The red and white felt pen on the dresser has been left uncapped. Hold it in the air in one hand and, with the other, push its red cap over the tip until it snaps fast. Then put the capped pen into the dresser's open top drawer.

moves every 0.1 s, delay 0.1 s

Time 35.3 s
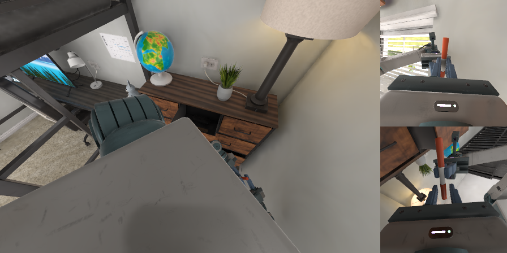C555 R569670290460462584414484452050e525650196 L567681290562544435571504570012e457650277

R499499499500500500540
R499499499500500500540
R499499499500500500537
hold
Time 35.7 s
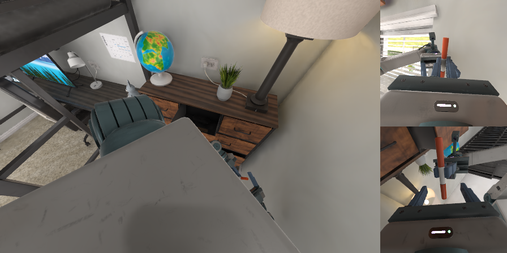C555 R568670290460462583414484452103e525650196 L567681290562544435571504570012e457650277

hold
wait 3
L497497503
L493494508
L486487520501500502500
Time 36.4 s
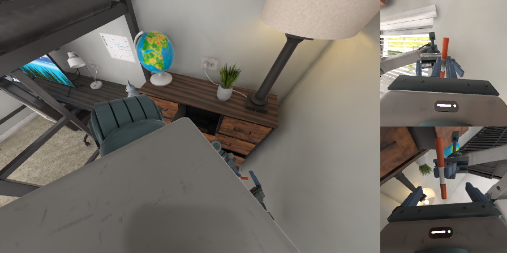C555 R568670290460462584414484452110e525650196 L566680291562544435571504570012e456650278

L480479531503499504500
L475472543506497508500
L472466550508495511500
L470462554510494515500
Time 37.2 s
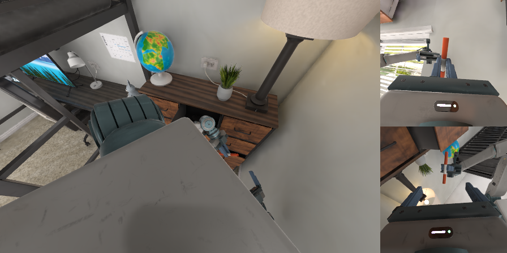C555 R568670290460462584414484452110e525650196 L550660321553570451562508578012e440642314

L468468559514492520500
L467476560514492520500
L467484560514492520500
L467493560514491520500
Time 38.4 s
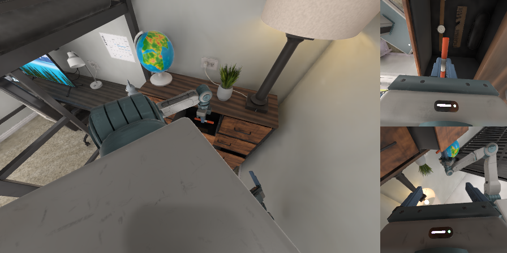C555 R568670290460462584414484452110e525650195 L521666377503600498535501594012e436624344

L493571512
L497574505501500502500
L499575501500500501500
L500573499498500501500
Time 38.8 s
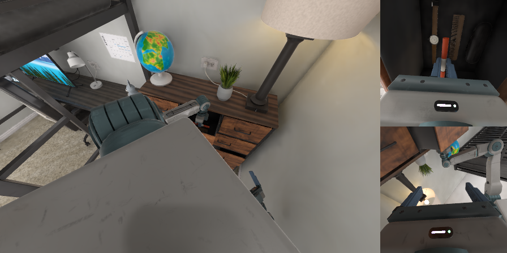C555 R568670290460462584414484452110e525650196 L519689381499600500534500594012e442633334

L500569498498500501500
L500557498497501501500
L500543498
L500529498
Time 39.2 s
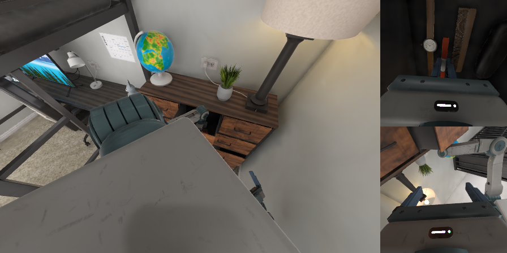C555 R568670290460462584414484452110e525650196 L519709381498600497534504594012e449639328

L500518498499500500500
L500510498
hold
hold
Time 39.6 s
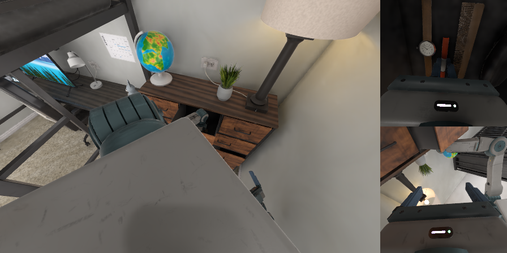C555 R568670290460462584414484452110e525650196 L519714381498600496534505594012e452640327

hold
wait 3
R500498498502500501500
R501498498503500502500
hold
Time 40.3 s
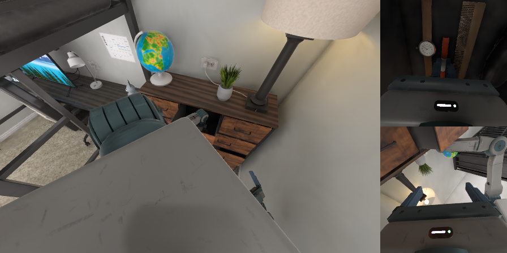C555 R569670290461460583414484452110e525650196 L519714381498600496534505594012e452640327

hold
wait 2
L499499499
L500500499500500500510
L500500499500500500509
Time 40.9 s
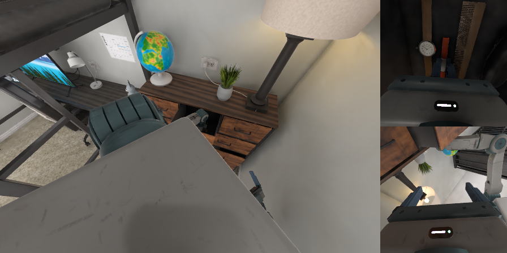C555 R569669290461459583414484451110e526650196 L519714381498600496534505594012e452640327

hold
hold
hold
hold
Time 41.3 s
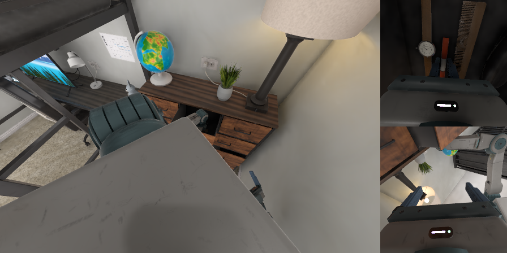C555 R569670290461459583414484451110e526650196 L519715381498600496534505594021e452640327

hold
L499494498
L500488498
L500476499502500500500
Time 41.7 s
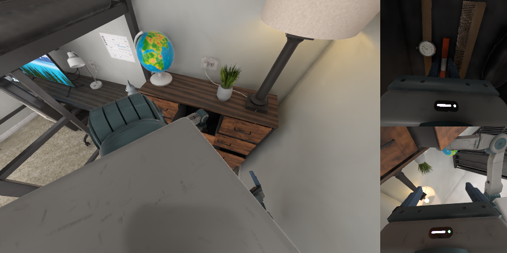C555 R569670290461459583414484451110e526650196 L519714381498600496534505594021e451640327

L500464499503500499500
L500450499503500499500
L499439499503500499500
L499433498502500499500
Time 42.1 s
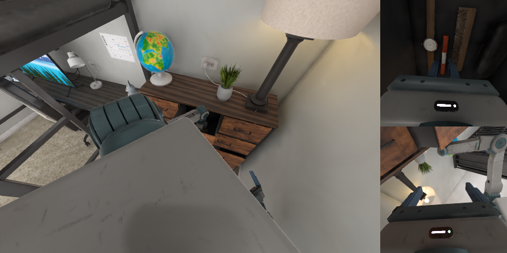C555 R569670290461459583414484451110e526650196 L520700381499600499534501594021e446637330

L499430496502500499540
L499429496501500500540
L499430495500500500540
L499433495500500500540
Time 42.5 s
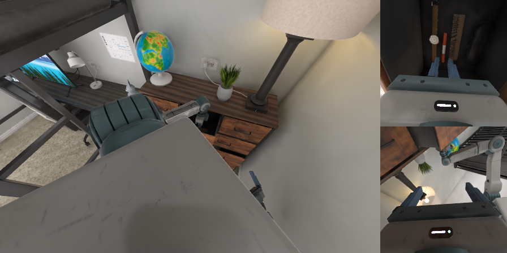C555 R569670290461459583414484451110e526650196 L519678380500600501534500594035e439630339

L499438495500500500540
L499451496500500500540
L499464496500500500540
L499479497499500500540
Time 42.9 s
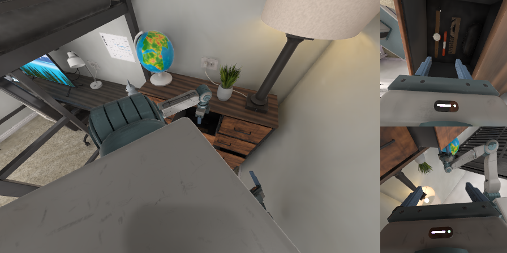C555 R569669290461459583414484451110e526650196 L519662379500600501534499594062e436622347

L499489498499500500540
L500495499500500500526
hold
hold
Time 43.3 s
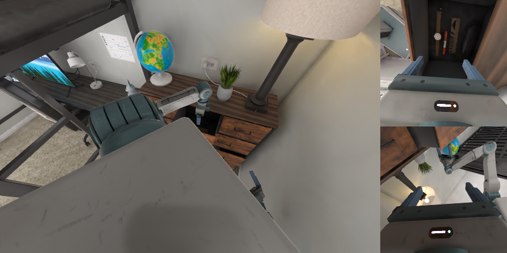C555 R569669289461459583414484451110e526650196 L519659379500600500534500594110e436621348

hold
L499499498
hold
hold
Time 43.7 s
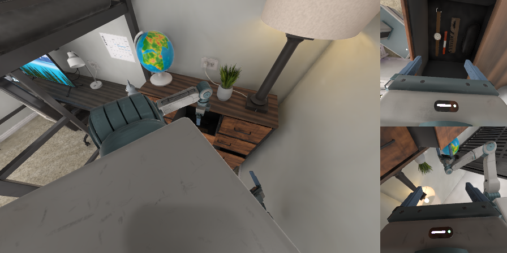C555 R569670289461459583414484451110e526650196 L519659379500600500534500594110e436621348

hold
hold
hold
hold
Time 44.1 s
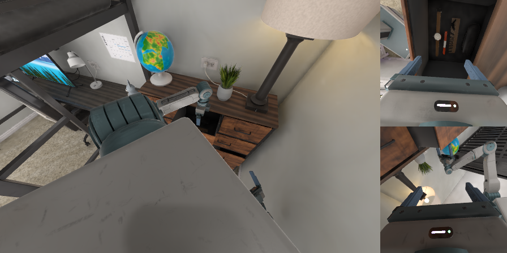C555 R569670289461459583414484451110e526650196 L519659379500600500534500594110e436621348

done
